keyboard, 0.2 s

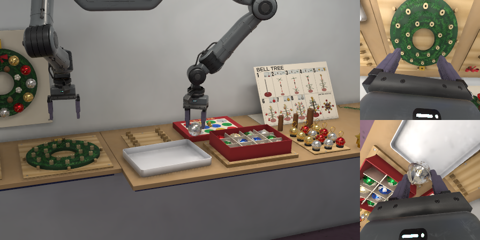R 66 680 1967, 0 100 0, -97 0 23, 54. L -458 639 1952, 0 100 0, -98 0 -18, 94. Base. Camera 818, 0 32 95, 100 0 0

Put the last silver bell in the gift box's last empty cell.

R> d47 s12 e4 x10
